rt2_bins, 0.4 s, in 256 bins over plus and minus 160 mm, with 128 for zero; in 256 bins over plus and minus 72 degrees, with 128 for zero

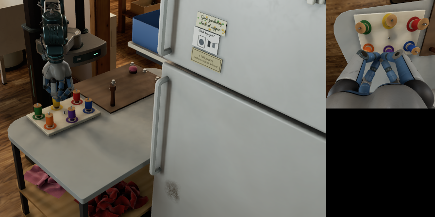R 571 -383 135, 0 0 -100, 76 66 0, 10, tips 0 -13 157, 14 0 158, 0 16 157, -15 0 158. Camera 1808 -1103 988, -57 62 -54, 70 71 7

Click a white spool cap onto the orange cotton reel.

0 134 89 120 128 128 128 255 128 128 128 128 128 128 128 128 128 128 128 128
